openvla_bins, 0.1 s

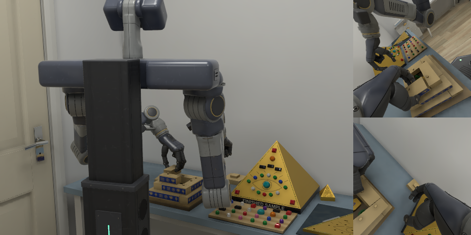R 163 187 1696, 1 98 18, 31 -18 93, 42, tips 15 18 124, 24 75 125, 6 75 125, -10 41 66, -22 39 59. L -16 204 1723, 2 98 18, -85 -8 51, 29, tips 16 -24 124, 24 -69 125, 6 -68 125, -10 -43 56, -22 -42 51. Base. Camera 1423, -2 -98 -18

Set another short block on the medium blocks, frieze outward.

128 128 128 128 128 128 112 128 128 128 128 128 128 128 128 128 128 128 128 128 128 128 129 128 127 128 130 128 39 128 128 128 128 128 128 128 128 128 128 128 128 128 128 128 128 128 128
